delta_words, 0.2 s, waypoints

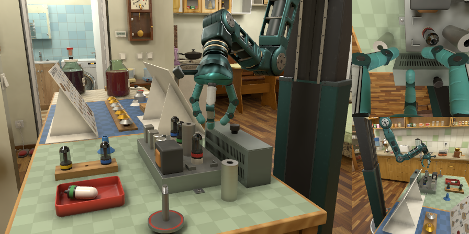R 87 202 735, -3 100 -2, 21 3 98, 44, tips 0 -30 152, 26 15 152, -27 15 152. Base. Camera 1215, 0 25 97, 100 2 0

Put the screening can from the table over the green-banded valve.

R right 21 down 12 near 45 tipaway 0t500500500i500500500m499500500 B500500500
